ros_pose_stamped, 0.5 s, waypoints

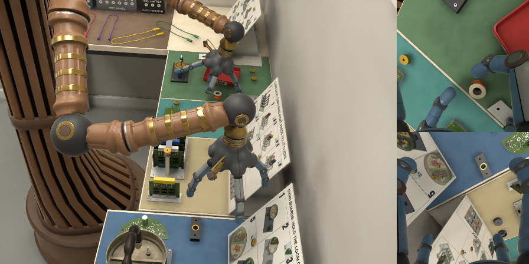R 445 -679 1013, 0 0 -100, 0 100 0, 195, tips 0 -110 179, 109 0 179, 0 109 179, -109 0 179. L 558 13 847, -28 10 -96, 34 94 0, 44, tips 0 32 163, 146 0 158, 0 -32 163, -148 0 156. Base. Camera 143 -1465 1973, 19 72 -67, 98 -21 5
right_pose: {position: {x: 0.4450, y: -0.6794, z: 1.0130}, orientation: {x: 0.000, y: 1.000, z: 0.000, w: 0.000}}
right_gripper: {position: 0.1954}
right_thumb: {thumb_x: 0.0000, thumb_y: -0.1096, thumb_z: 0.1789}
right_index: {index_x: 0.1094, index_y: 0.0000, index_z: 0.1790}
right_middle: {middle_x: 0.0000, middle_y: 0.1094, middle_z: 0.1790}
right_ring: {ring_x: -0.1094, ring_y: 0.0000, ring_z: 0.1790}
left_pose: {position: {x: 0.5581, y: 0.0132, z: 0.8467}, orientation: {x: -0.172, y: -0.974, z: -0.024, w: 0.146}}
left_gripper: {position: 0.0439}
left_thumb: {thumb_x: 0.0000, thumb_y: 0.0320, thumb_z: 0.1629}
left_index: {index_x: 0.1460, index_y: 0.0001, index_z: 0.1576}
left_middle: {middle_x: 0.0002, middle_y: -0.0316, middle_z: 0.1628}
left_ring: {ring_x: -0.1480, ring_y: 0.0002, ring_z: 0.1557}
base: {forward: 0.0000, left: 0.0000, turn_left: 0.000}

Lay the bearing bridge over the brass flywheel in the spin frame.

right_pose: {position: {x: 0.4450, y: -0.6795, z: 1.0130}, orientation: {x: 0.000, y: 1.000, z: -0.001, w: 0.000}}
left_pose: {position: {x: 0.5401, y: 0.0165, z: 0.8466}, orientation: {x: -0.172, y: -0.973, z: -0.025, w: 0.153}}
left_thumb: {thumb_x: 0.0000, thumb_y: 0.0321, thumb_z: 0.1629}
left_index: {index_x: 0.1460, index_y: 0.0001, index_z: 0.1578}
left_middle: {middle_x: 0.0002, middle_y: -0.0316, middle_z: 0.1627}
left_ring: {ring_x: -0.1462, ring_y: -0.0008, ring_z: 0.1574}
base: {forward: 0.0001, left: -0.0002, turn_left: 0.000}
